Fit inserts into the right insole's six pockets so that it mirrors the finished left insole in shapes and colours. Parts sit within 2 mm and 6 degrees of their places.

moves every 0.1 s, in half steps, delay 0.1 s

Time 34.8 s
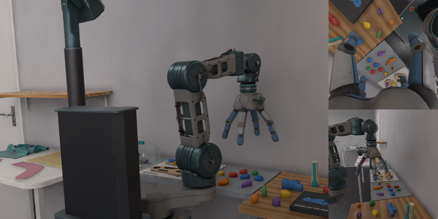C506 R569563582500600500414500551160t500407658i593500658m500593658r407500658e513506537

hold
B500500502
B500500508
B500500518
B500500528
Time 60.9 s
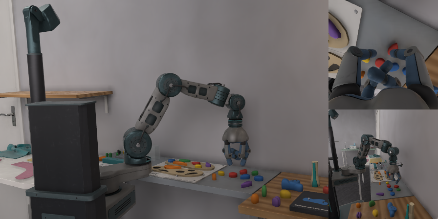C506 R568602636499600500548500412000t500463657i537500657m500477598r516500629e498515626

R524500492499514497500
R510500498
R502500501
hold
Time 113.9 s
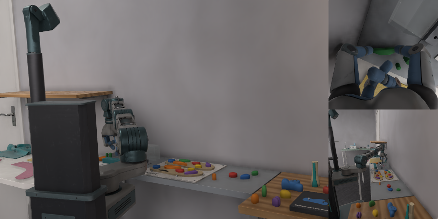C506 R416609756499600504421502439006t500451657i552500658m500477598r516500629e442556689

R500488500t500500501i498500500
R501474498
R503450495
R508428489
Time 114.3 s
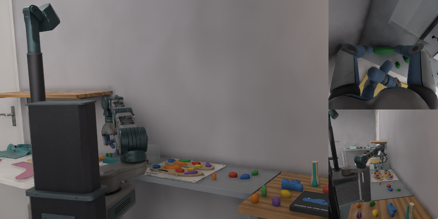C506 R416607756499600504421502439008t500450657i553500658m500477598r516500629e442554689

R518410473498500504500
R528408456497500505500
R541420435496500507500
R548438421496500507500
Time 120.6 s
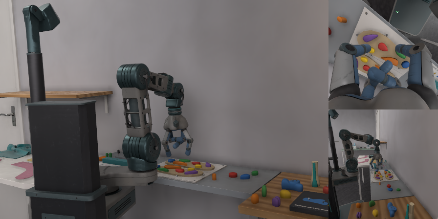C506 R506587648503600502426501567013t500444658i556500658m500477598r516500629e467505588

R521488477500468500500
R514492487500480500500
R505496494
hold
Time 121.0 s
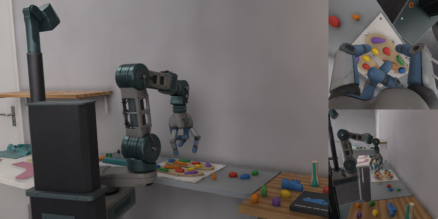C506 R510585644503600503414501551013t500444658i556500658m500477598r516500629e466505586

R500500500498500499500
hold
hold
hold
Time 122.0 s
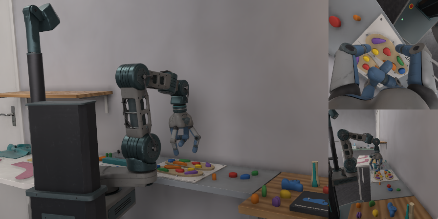C506 R510585644503600502414502551013t500444658i556500658m500477598r516500629e466505586

done
